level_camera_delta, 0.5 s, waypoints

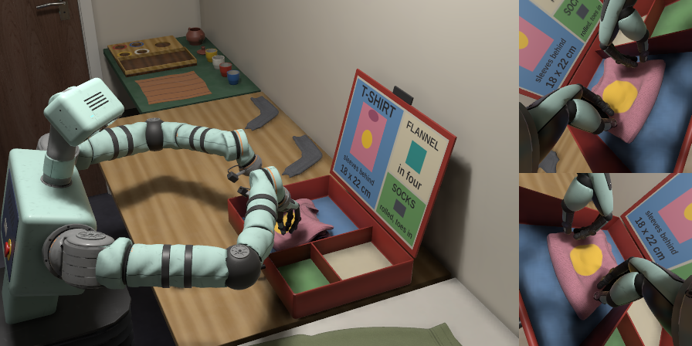R 47 1036 1455, -5 100 -5, 70 7 72, 5, tips 13 31 105, 18 48 105, 3 48 105. L 2 1033 1564, -6 100 1, -100 -6 3, 4, tips 13 -31 105, 18 -48 105, 4 -48 105. Base. Camera 1882, -1 51 86, 100 2 0

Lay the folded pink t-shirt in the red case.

R486491494505501495501t500500500i500500500m500500501 L487491495500498493499t500500500i500500500m499500501
